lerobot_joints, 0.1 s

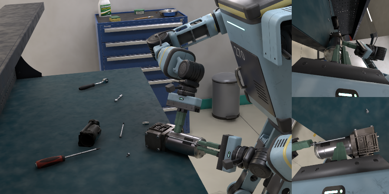R joints 90 10 -98 113 -134 75 62, 373 83 86, 32 30 -90, 71 -70 2, 0. L joints 12 66 -58 119 -125 -36 45, 316 185 65, 70 -71 2, -27 -24 93, 7. Torso joints 467. Base. Camera 655 1385 697, -13 -93 -34, -99 15 -5
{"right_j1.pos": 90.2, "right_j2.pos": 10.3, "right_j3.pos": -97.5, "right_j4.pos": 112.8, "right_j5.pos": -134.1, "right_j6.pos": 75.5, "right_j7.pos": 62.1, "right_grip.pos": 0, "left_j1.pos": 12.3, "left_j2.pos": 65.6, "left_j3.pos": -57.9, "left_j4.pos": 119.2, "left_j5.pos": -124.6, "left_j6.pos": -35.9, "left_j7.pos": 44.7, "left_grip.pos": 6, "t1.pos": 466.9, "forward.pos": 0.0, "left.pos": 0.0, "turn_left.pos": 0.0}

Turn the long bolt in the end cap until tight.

{"right_j1.pos": 89.6, "right_j2.pos": 10.1, "right_j3.pos": -98.1, "right_j4.pos": 111.8, "right_j5.pos": -134.4, "right_j6.pos": 74.8, "right_j7.pos": 61.7, "right_grip.pos": 0, "left_j1.pos": 8.3, "left_j2.pos": 65.0, "left_j3.pos": -53.1, "left_j4.pos": 120.2, "left_j5.pos": -125.6, "left_j6.pos": -33.6, "left_j7.pos": 23.0, "left_grip.pos": 0, "t1.pos": 466.4, "forward.pos": 0.0, "left.pos": -0.1, "turn_left.pos": 0.0}
